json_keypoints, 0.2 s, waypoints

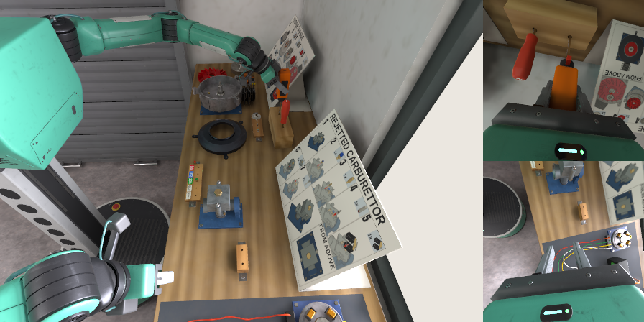R 516 -379 233, 24 35 -90, 96 4 27, 39. L 806 361 203, 69 9 -72, -13 99 1, 42. Base. Camera 694 -529 764, -4 66 -75, 100 6 0
{"right": {"points": [487.4, -421.5, 341.4, 488.2, -380.7, 224.8, 544.7, -378.1, 240.9]}, "left": {"points": [723.2, 349.5, 289.3, 802.3, 391.6, 203.7, 810.2, 330.2, 203.2]}, "base": [0.0, 0.0, 0.000]}

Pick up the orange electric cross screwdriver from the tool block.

{"right": {"points": [487.5, -421.6, 341.2, 488.2, -380.8, 224.6, 544.7, -378.2, 240.7]}, "left": {"points": [723.2, 348.3, 319.4, 803.2, 384.7, 233.7, 809.4, 333.2, 233.2]}}
